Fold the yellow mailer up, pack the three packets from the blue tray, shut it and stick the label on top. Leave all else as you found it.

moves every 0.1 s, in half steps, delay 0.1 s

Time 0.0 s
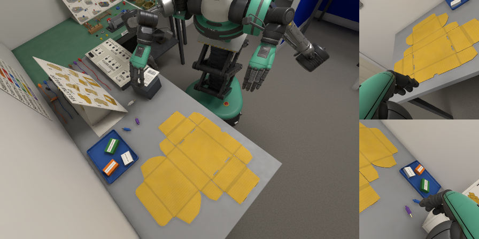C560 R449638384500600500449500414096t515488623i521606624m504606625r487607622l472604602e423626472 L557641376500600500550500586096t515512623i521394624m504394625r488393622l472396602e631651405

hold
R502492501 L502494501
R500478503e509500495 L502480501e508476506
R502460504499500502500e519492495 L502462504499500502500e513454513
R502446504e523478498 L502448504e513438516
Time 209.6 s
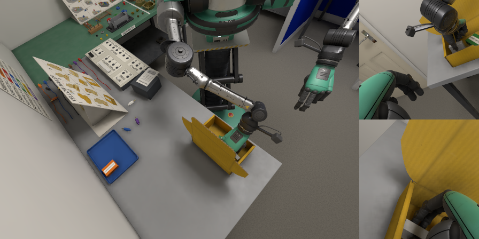C560 R535680306506599490417500445013t515533624i523560625m507560625r490540565l479539558e486607372 L597647348494599487543514589060t515491624i524416625m506416625r490460566l478461560e663593442

Rt501511497i499494498m499494498r500500497l501501497
Rt501510497r500500497
Rl501500498
Rr500500497l500500498
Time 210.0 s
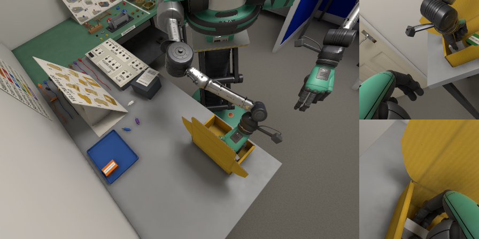C560 R535680306506599490417500445012t515533624i523560625m506559625r490540561l479540555e486607372 L597647348494599487543514589060t515491624i524416625m506416625r490460566l478461560e663593442

hold
Rr500501497l500500498
R499500502
R496498505r500501498l500501498
R492498509
R491498511
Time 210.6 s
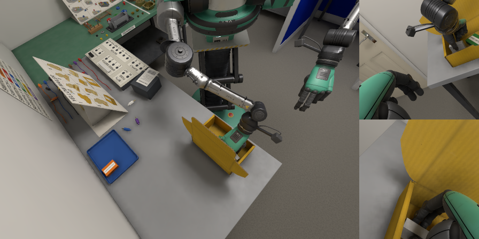C560 R535680307506599490417500445012t515533624i523560625m506559625r490541558l479540552e485607372 L597647348494599487543514589060t515491624i524416625m506416625r490460566l478461560e663593442

R491498508t500507498i500496499m500496498r500501499
R495498506t500502500i500499500m500499500r500501500
Rt500499500i500501500m500501500r500500501
Rt500499500i500501500m500501500r500499501
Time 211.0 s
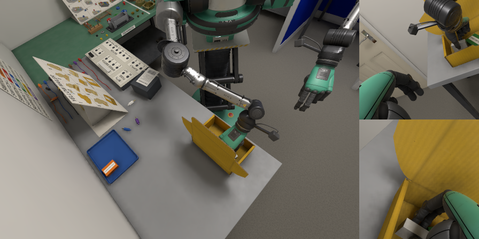C560 R534680308506599490417500445013t515532624i524560625m506560625r490542557l478541552e483607371 L597647348494599487543514589060t515491624i524416625m506416625r490460566l478461560e663593442

Rt500499500i500502500m500502500
Rt500498500i500503500m500503500
Rt500494500i500506500m500507500r500500501l500499501
Rt500490500i500510500m500510500r500499503
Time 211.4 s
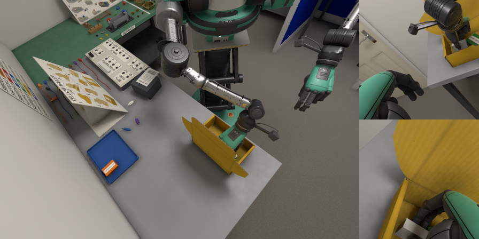C560 R534680308506599490417500445018t515530624i523563625m506563626r491541558l478541552e483607371 L597647348494599487543514589060t515491624i524416625m506416625r490460566l478461560e663593442

Rt500492500r500499506l500499505
hold
Rr499501503
Rr500500502
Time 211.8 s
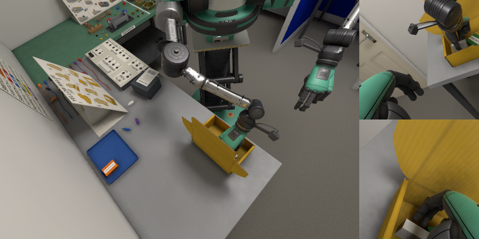C560 R534680308506599490417500445035t515522624i524572625m506572626r491540564l478539556e483607371 L597647348494599487543514589060t515491624i524416625m506416625r490460566l478461560e663593442

Rr500500502l500500502
Rr500500502l501499502
R500496500l500500502
R500480500l501500501e495484496
R499464502l500500501e491476495
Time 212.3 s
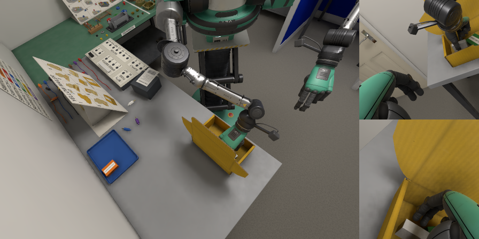C560 R534678308506599490417500444036t515521624i524572625m506572626r490540566l478539559e483605371 L597647348494599487543514589060t515491624i524416625m506416625r490460566l478461560e663593442

R499454502e488474495
R500452503e490476497
R502454507505496504500e495476496
R501454511512490507500
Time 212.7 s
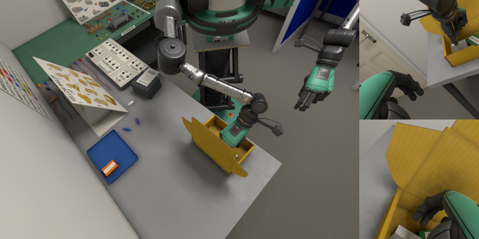C560 R534669309506599491417499444036t515521624i524572625m506572626r490540566l478539560e481600370 L597647348494599487543514589060t515491624i524416625m506416625r490460566l478461560e663593442

R503456513515488510500
R497456519512488510500t500497500i500503500m500503500
R479470547508492506500t500492500i500508500m500509500
R456484575t500486500i500514500m500514500e428482503
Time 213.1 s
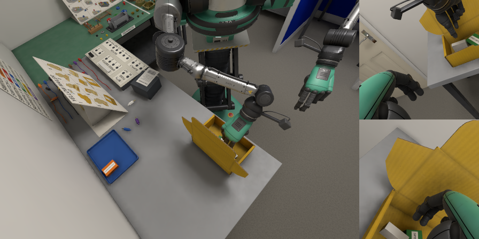C560 R532660315500600499422499437042t515519624i524575625m506575626r490540566l478539560e477596370 L598647348493599487543514589060t515491624i524416625m506416625r490460566l478461560e663593442

R442492589t500483500i500517500m500517500
R434492589502500501500t500487500i500513500m500513500
R431492586t500492500
R430492582e420476525
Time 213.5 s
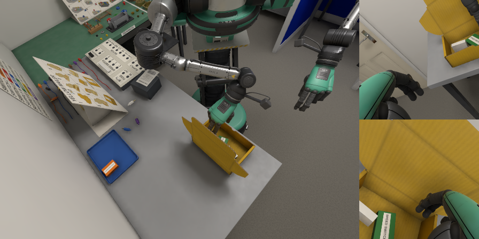C560 R519659333500600499422499437075t515502624i524592626m506592626r490540566l478539560e459594373 L597647348493599487543514589060t515491624i524416625m506416625r490460566l478461560e663593442

R425494581e425462528
R424492580503498500500e424470536
R422494578504498501500e422488541
R418492567e419492550
